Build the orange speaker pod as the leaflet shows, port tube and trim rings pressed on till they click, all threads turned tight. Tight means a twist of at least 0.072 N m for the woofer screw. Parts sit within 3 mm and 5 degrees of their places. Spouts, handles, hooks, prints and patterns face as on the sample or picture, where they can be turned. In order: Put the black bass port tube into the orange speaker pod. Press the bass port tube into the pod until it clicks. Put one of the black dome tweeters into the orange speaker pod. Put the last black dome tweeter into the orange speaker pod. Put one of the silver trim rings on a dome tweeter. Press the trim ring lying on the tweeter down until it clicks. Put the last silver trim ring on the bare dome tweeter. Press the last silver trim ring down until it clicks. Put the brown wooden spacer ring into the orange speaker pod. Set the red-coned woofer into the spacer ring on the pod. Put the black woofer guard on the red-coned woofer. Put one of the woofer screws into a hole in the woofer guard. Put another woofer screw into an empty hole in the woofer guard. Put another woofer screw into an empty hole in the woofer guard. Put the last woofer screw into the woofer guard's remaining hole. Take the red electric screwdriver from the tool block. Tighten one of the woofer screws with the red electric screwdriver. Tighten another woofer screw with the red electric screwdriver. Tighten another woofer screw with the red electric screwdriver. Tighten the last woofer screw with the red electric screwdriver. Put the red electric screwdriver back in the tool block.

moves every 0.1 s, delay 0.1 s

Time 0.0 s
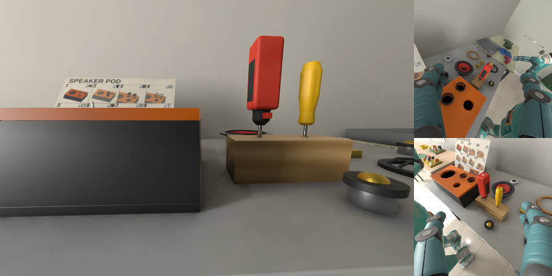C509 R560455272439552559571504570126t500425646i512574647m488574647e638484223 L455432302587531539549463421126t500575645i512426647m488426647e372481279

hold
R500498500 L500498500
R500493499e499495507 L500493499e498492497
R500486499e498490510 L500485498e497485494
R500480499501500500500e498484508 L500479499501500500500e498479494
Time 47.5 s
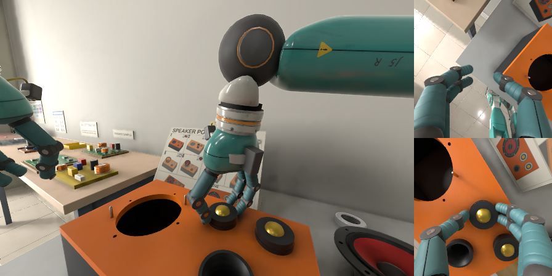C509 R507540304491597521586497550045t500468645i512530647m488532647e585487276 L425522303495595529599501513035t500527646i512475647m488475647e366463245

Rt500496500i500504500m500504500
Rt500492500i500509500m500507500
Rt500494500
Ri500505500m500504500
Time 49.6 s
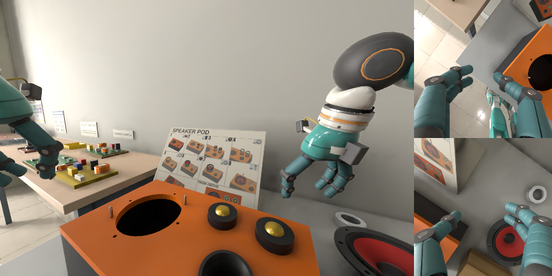C509 R556540318499595532599497513075t500454645i512546647m488546647e617484255 L425522303495595529599501513035t500527646i512475647m488475647e366463244

R547512514501511500500
R547512514501511500500
R547513514500511500500
R545512513500511500500
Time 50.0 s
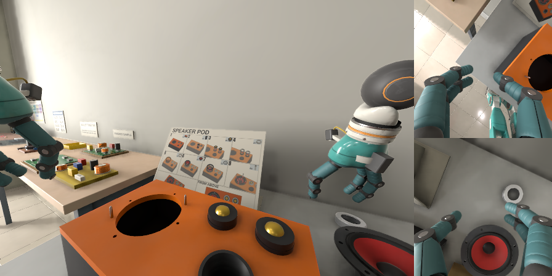C509 R577545324504594533600497496075t500454645i512546647m488546647e623485248 L425522303495595529599501513035t500527646i512475647m488475647e366463244

R542511512500510500500
R532508509500507500500
R521506507501505500500
R511503504
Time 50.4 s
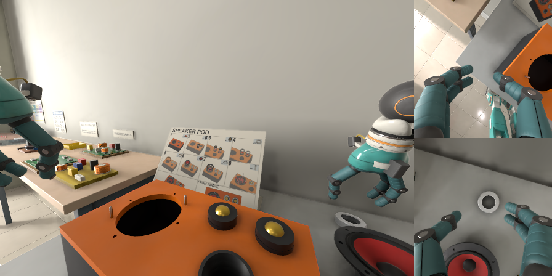C509 R595550329508595531598497482075t500454645i512546647m488546647e625486245 L425522303495595529599501513035t500527646i512475647m488475647e366463244

hold
hold
hold
R501508502497501501500
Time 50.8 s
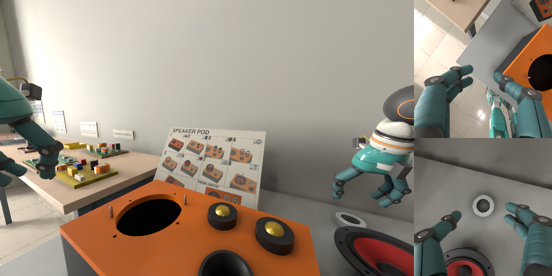C509 R598551330509594532598497480075t500454645i512546647m488546647e625486245 L425522303495595529599501513035t500527646i512475647m488475647e366463244

R502516505495501502500
R502524508493500503500
R503528508492500504500
R502528505
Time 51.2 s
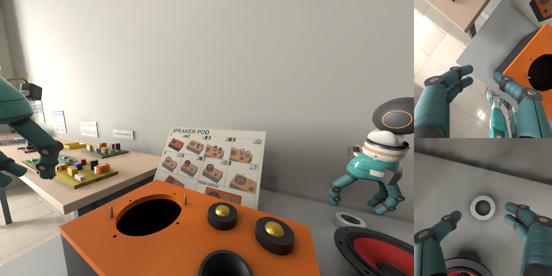C509 R598559332506597523598499480075t500454645i512546647m488546647e622489248 L425522303495595529599501513035t500527646i512475647m488475647e366463245

R501523502498500501500
R501517500
R500512500
R500506500
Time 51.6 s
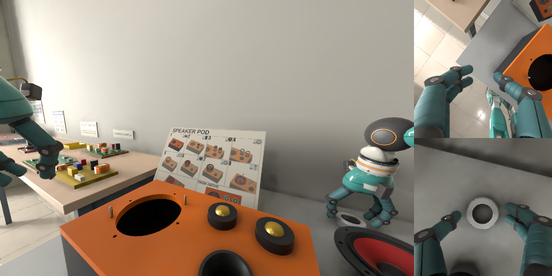C509 R599568333504598520598500480075t500454645i512546647m488546647e618494251 L425522303495595529599501513035t500527646i512475647m488475647e366463244

hold
R500500500
hold
Rt500505500i500496500m500496500
Rt500513500i500488500m500488500
hold
